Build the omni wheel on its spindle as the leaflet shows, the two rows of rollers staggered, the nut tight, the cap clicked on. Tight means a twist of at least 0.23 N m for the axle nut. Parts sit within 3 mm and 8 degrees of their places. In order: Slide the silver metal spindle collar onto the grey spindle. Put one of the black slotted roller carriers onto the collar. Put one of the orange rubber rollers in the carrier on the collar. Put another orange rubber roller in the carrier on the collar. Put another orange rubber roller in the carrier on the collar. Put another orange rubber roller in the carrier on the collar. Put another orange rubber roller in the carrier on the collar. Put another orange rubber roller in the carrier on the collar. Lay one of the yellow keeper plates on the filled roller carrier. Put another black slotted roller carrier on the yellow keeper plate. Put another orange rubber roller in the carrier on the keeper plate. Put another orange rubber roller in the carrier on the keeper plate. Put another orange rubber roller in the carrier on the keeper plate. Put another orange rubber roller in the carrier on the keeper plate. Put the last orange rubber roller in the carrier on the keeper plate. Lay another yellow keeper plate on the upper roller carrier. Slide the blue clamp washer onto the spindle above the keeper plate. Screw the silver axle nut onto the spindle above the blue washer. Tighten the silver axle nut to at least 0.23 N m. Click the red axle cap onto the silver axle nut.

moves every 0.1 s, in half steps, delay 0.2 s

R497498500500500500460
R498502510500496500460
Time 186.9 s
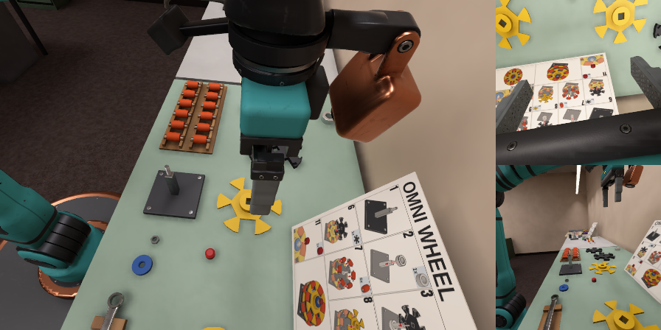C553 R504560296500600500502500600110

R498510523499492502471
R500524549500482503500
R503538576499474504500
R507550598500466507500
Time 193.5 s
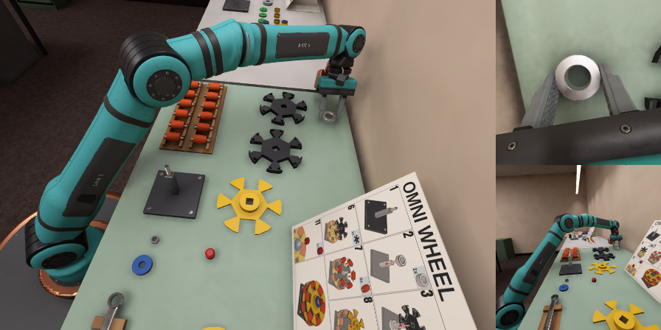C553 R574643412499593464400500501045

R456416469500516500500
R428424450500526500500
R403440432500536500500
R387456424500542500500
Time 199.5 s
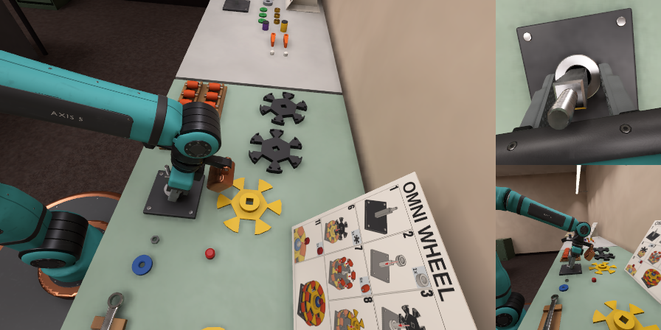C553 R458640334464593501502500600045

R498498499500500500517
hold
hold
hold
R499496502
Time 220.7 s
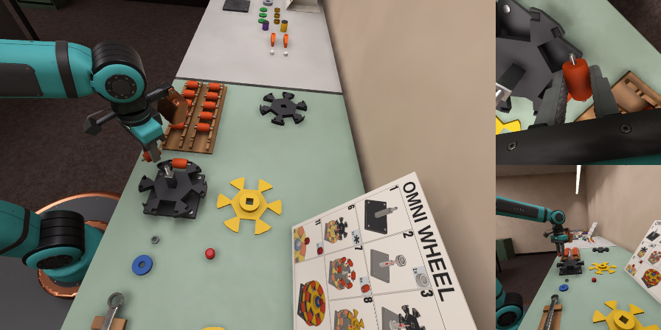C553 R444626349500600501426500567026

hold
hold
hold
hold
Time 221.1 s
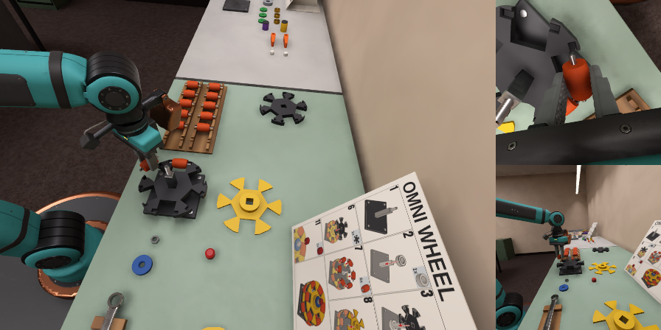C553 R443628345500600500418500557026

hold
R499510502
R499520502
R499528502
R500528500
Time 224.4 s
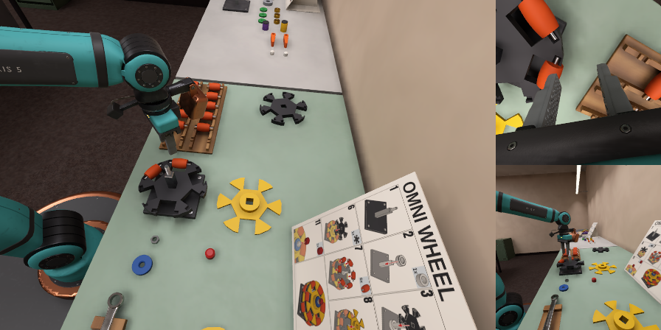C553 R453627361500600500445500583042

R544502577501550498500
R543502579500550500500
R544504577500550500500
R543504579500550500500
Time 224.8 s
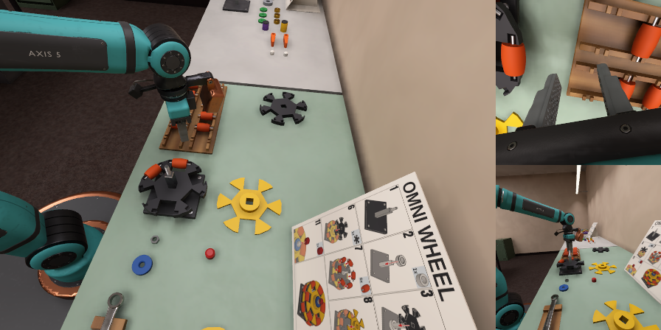C553 R460628374500600500470500595042

R542506573501548498500
R536510567503542500500
R527518548503532500500
R515524530502520501500
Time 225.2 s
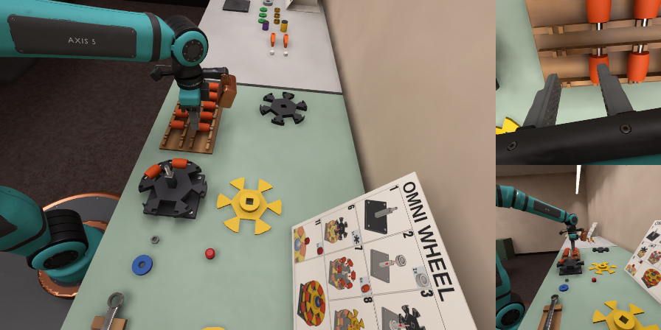C553 R468629386500600499497501600042

R507520515500510500500
hold
hold
hold
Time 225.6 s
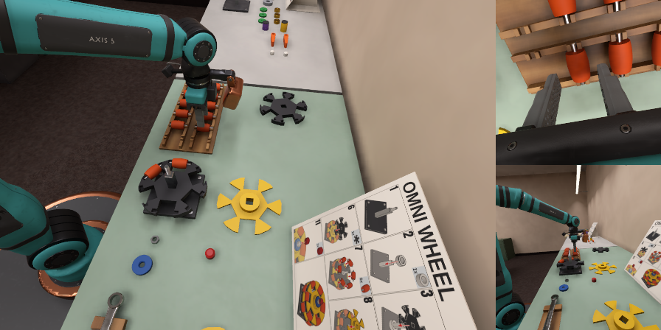C553 R471632392500600500509500600042

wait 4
R500496497
hold
hold
R498508499
R498520496
R498534496
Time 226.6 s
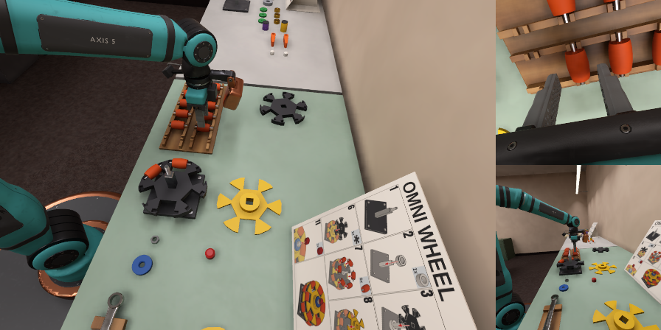C553 R471633391500600500509500600042

R498540496
R498538499
R498530499
hold
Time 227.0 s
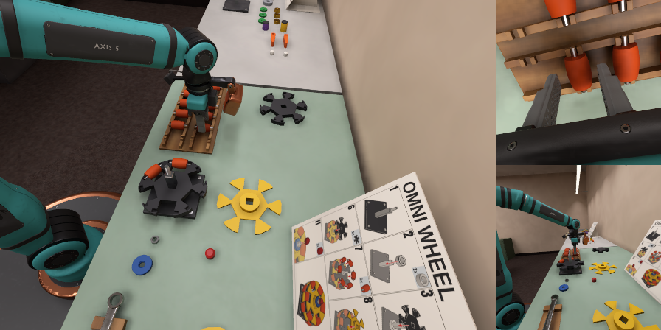C553 R471638391500600500509500600042

hold
hold
R498498499
R498498499501500498460
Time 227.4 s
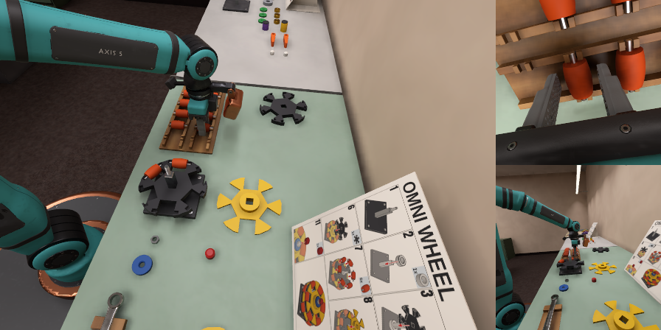C553 R471641391500600500509500600042

R498498499501500498460
R498498499500500500465
R498498499500500500500
R498490499
R498474499
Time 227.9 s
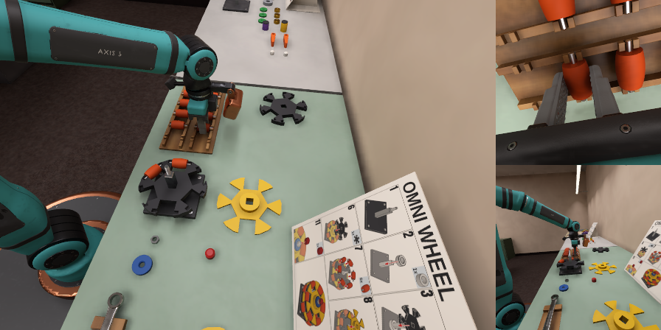C553 R471641391500600500509500600026

R496450495500502500500
R492424487500506500500
R486410468500514500500
R474408443500526500500
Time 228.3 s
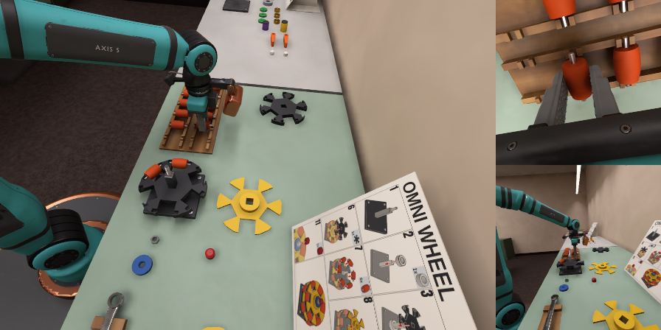C553 R471637391500600500509500600026

R463426420500536500500
R456450406500542500500
R455472397500546500500
R451484395500546500500
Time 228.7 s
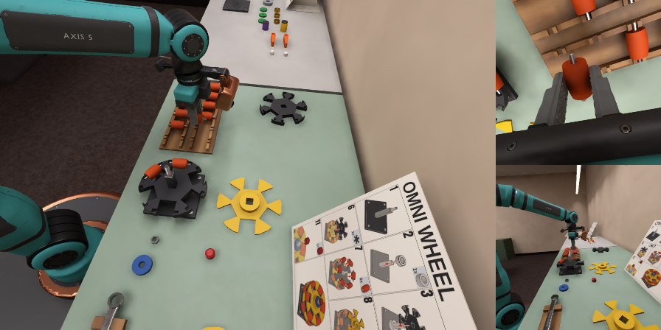C553 R467624382500600500524500597026

R452490394500548500500
R450492394497548500500
R452494394497548500500
R451496395497548500500
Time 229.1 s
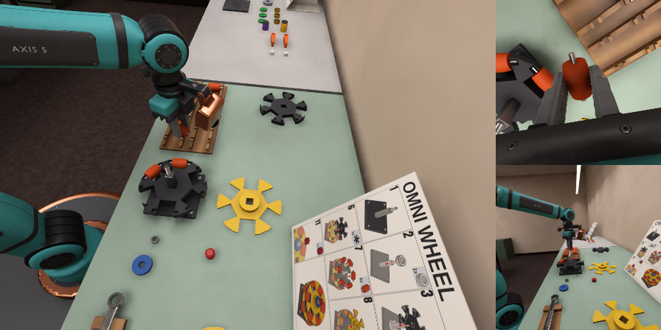C553 R459621366500600501548499588026

R451494395497548500500
R451494395497548500500
R452494394498548499500
R452498394500548500500
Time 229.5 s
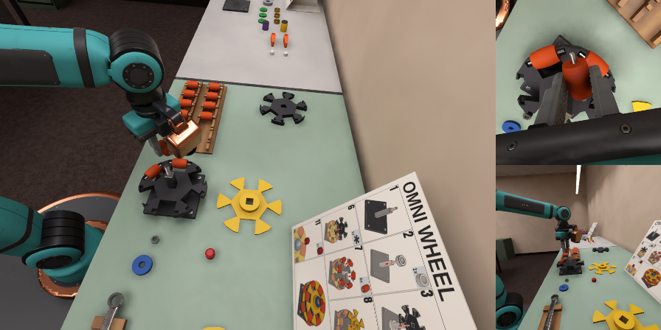C553 R452620349500600501569500572026

R456510403500546500500
R461530416497538500500
R470544438497528500500
R483546461497518500500
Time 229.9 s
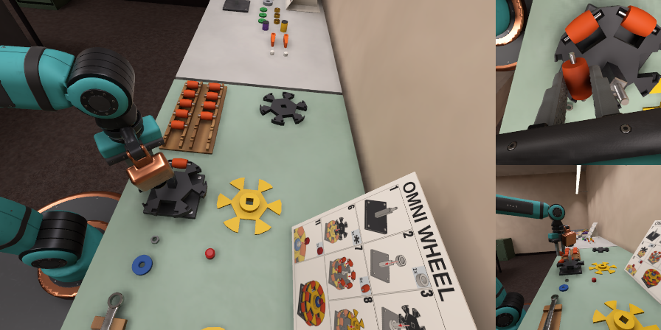C553 R445621333500600502586499551026

R491536481
hold
hold
R498502499
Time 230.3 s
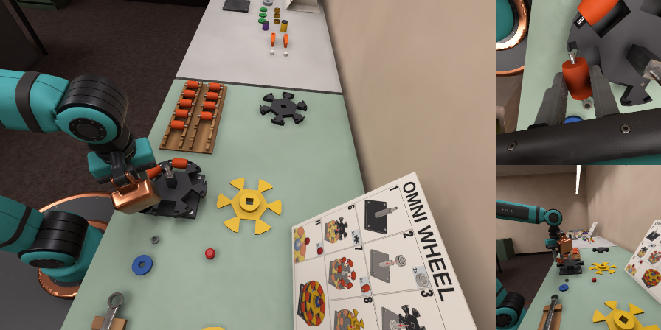C553 R442628327500600500590500543026

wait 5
R499498502
hold
hold
hold
R500510500
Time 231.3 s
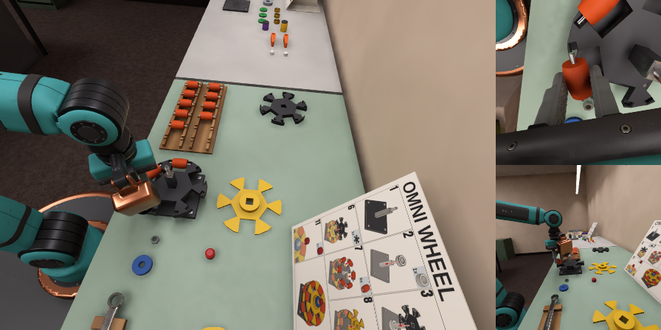C553 R442628327500600500591500542026

R500520500500498500500
R500528500
R500528500
R500526500
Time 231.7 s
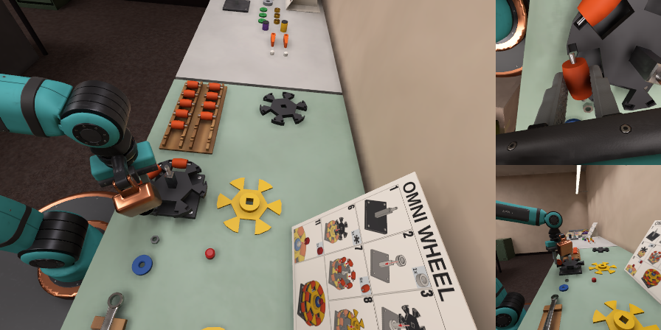C553 R442630327500600500590500543026

R500524500
R500522500
R498520499
hold
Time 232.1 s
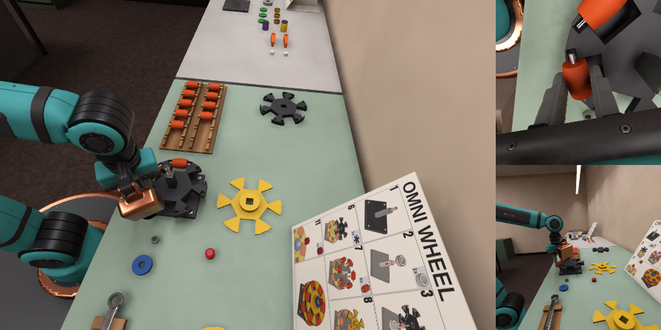C553 R442635327500600500590500543026

hold
hold
hold
R499500502500500500515
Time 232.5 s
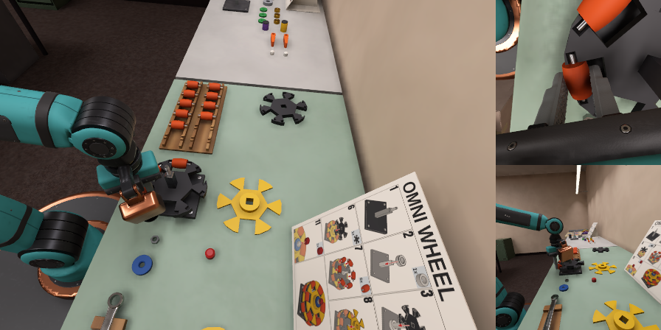C553 R442637326500600500590500543026

R499500502500500500508
R500496500
R500482500
R500464503
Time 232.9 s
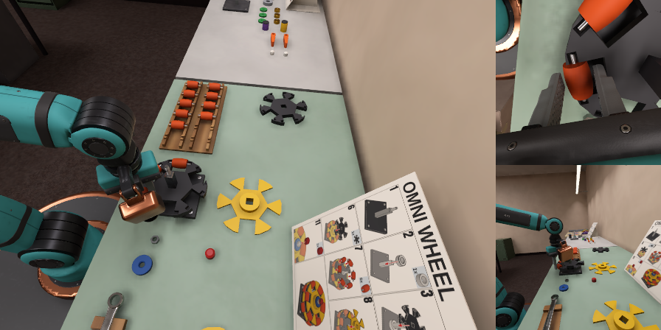C553 R442637327500600500590500543034

R500444517500492500500
R504436537500484500500
R509450565500472500500
R511472588500460500500
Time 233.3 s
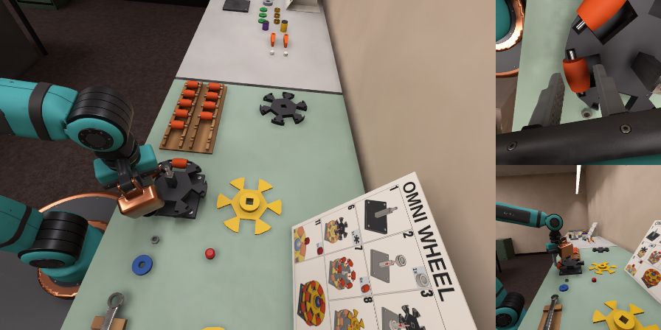C553 R442631328500600500589500545034

R513492604500454500500
R513500611500450500500
R511504613502450501500
R512504616502450501508
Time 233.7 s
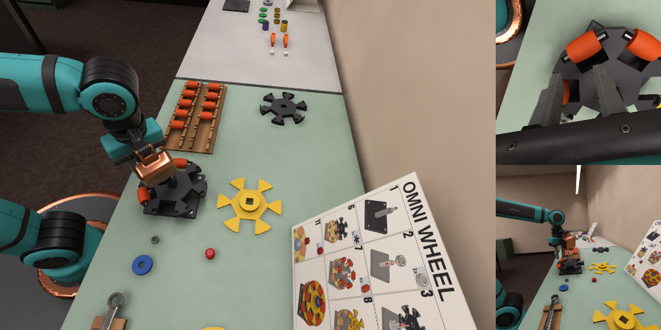C553 R444627341500600499578500562034

R512504616503450500500
R512504616503450500500
R513504614503448500500
R513504614502448501500
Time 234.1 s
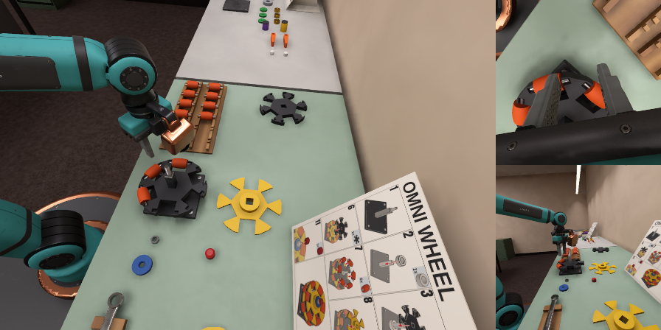C553 R446627359500600499558501581042

R513504614502448501500
R513504614502450501500
R512508606503454500500
R510512595503460500500
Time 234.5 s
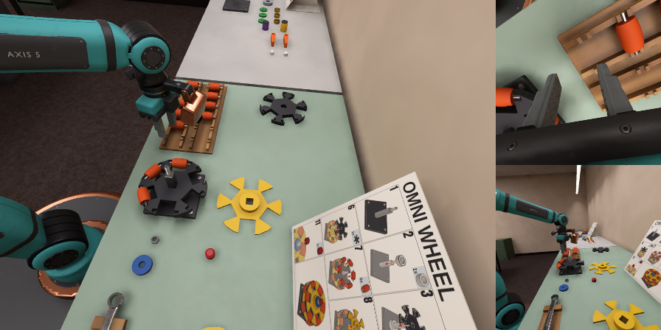C553 R449628378500600499532501595042

R506520568503470500500
R505524542502480501500
R501520520
hold
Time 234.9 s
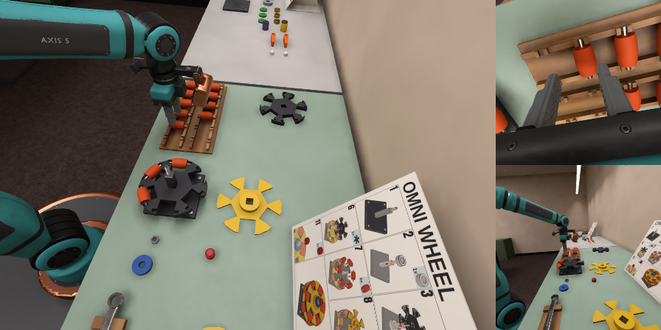C553 R451630392500600500512500599042

hold
hold
hold
R498508499
R500520497
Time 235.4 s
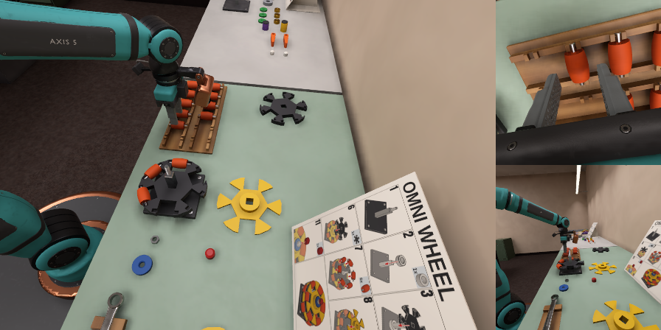C553 R451633393500600500509500600042

R500534497
R498542499
R498538499
R498530499
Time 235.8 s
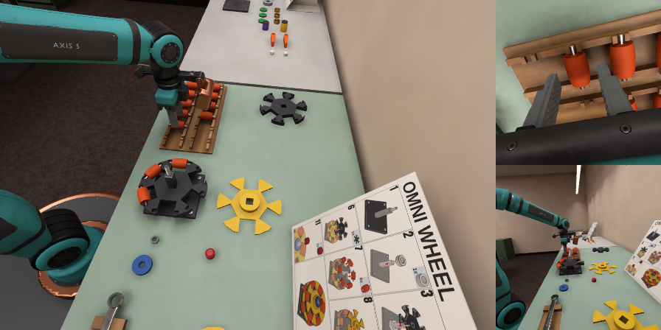C553 R451636393500600500509500600042

R498516499
R497508498
hold
hold
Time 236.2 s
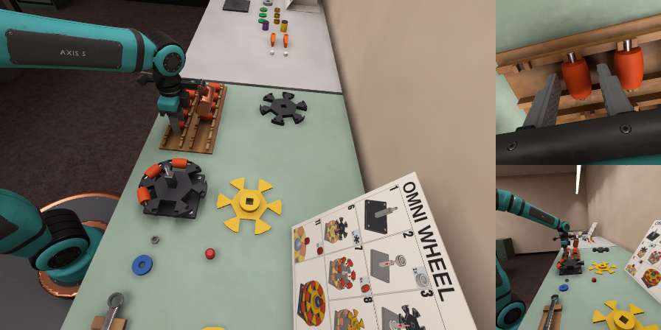C553 R451641393500600500509500600042

R498498499
R498498499501500498460
R498498499501500498460
R498498499500500500467
hold
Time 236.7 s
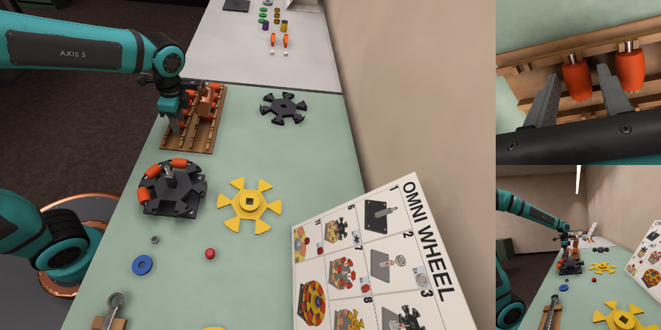C553 R451642393500600500509500600033

R500488500
R498474499
R495452494
R490428483
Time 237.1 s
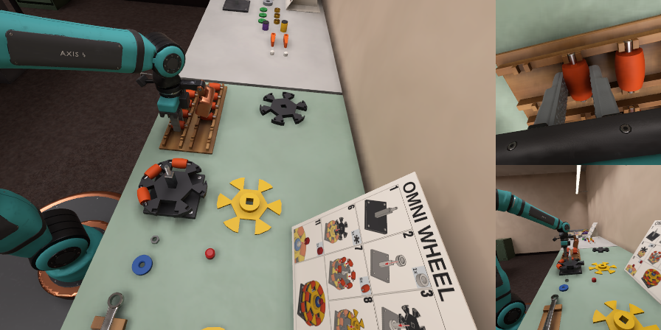C553 R451641393500600500509500600025

R480418462
R464424433
R452444405
R445464386
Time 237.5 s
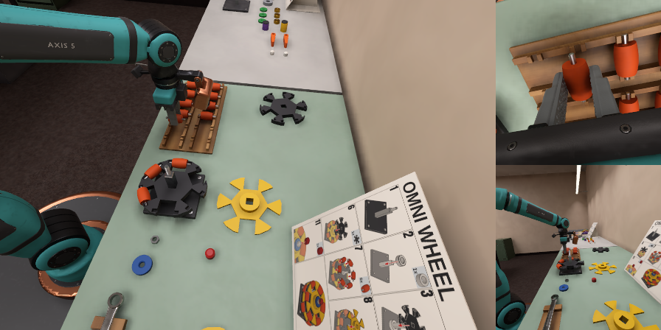C553 R450632391500600500509500600025

R446478375
R454484370498500499500
R464486367
R476486364
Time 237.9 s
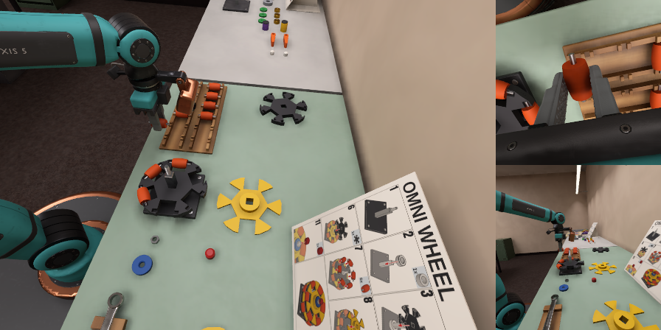C553 R442625375500600501509499600025

R493486363
R512486364
R533488369
R553488376
